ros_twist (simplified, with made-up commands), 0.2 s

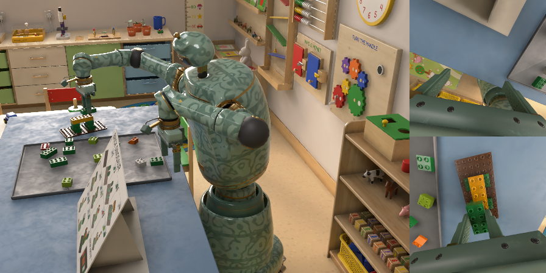R 538 -415 101, 0 1 -100, 20 -98 -1, 31. L 393 299 163, 0 0 -100, 0 -100 0, 110. Base. Camera 819 1597 893, -35 -83 -43, -92 39 0

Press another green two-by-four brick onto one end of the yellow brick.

right_twist: {linear: {x: -0.005, y: -0.030, z: -0.007}, angular: {x: 0.02, y: 0.00, z: -0.13}}
right_gripper: {position: 0.021}
left_twist: {linear: {x: 0.000, y: 0.000, z: 0.000}, angular: {x: 0.00, y: 0.00, z: 0.00}}
left_gripper: {position: 0.110}
cmd_vel: {linear: {x: 0.000, y: 0.000}, angular: {z: 0.00}}
